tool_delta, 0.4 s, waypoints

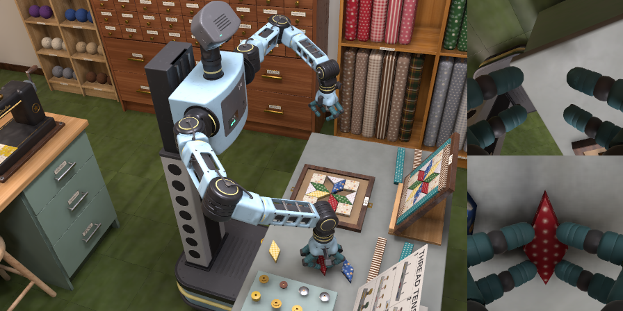R 155 1245 920, 0 100 0, -100 0 -5, 15, tips 19 -15 109, 19 16 109, -19 16 109, -19 -15 109. L 259 1164 1571, 0 100 0, 71 0 -71, 30, tips 19 23 109, 19 -23 109, -19 -23 109, -19 24 110. Base. Camera 1250, -6 64 76, 100 10 0

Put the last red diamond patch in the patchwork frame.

R465491459499500499485t500505497i500494496m500493496r500506496 L500500500500500500501t500500500i500500500m500500500r500500500 B500500500
